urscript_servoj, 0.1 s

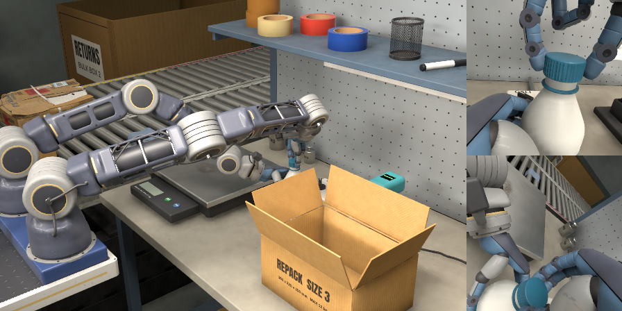R joints 26 74 49 32 -11 70 -73, 889 -208 194, 0 0 -100, 47 88 0, 26, tips 13 19 104, 20 59 106, 5 57 105, -8 36 47. L joints -9 70 20 70 -31 -20 71, 887 -210 101, 15 -83 -55, -98 -17 0, 56, tips 13 -5 105, 17 -72 106, 3 -75 105, -10 -73 102. Torso joints 633. Camera -156 -1332 903, 54 74 -41, 80 -60 -4
servoj([0.4569, 1.2896, 0.8540, 0.5549, -0.1979, 1.2281, -1.2690]) # right
rq_move(173) # right
set_thumb([0.013, 0.019, 0.104]) # right
set_index([0.020, 0.059, 0.106]) # right
set_middle([0.005, 0.057, 0.105]) # right
set_ring([-0.008, 0.036, 0.047]) # right
servoj([-0.1598, 1.2256, 0.3484, 1.2275, -0.5373, -0.3553, 1.2386]) # left
rq_move(78) # left
set_thumb([0.013, -0.005, 0.105]) # left
set_index([0.017, -0.072, 0.106]) # left
set_middle([0.003, -0.075, 0.105]) # left
set_ring([-0.010, -0.073, 0.102]) # left
set_torso([0.633])

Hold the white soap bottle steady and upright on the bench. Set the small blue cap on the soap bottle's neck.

servoj([0.4563, 1.2963, 0.8526, 0.5528, -0.1981, 1.2238, -1.2727]) # right
rq_move(219) # right
set_thumb([0.014, 0.033, 0.101]) # right
set_index([0.019, 0.049, 0.103]) # right
set_middle([0.005, 0.053, 0.104]) # right
servoj([-0.1591, 1.2263, 0.3493, 1.2267, -0.5385, -0.3549, 1.2391]) # left
rq_move(124) # left
set_thumb([0.013, -0.034, 0.101]) # left
set_index([0.017, -0.057, 0.104]) # left
set_middle([0.003, -0.065, 0.104]) # left
set_ring([-0.010, -0.069, 0.102]) # left
